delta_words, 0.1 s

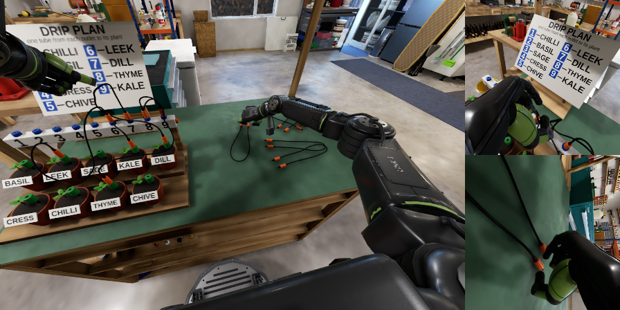R 87 478 640, 9 84 53, -99 0 17, 13, tips 18 27 106, 17 67 107, 6 43 74, -10 41 66, -21 39 59. L -361 167 396, 27 72 64, 92 0 -38, 11, tips 17 -29 106, 17 -65 107, 6 -44 74, -10 -40 66, -22 -39 60. Base. Camera 491, 0 74 67, 100 0 0

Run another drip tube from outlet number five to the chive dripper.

R right 2 down 5 close 1m500500500r500500499l500500500 L right 0 open 1t500500500i500500500m500500500r500500500l500501500 B500500500
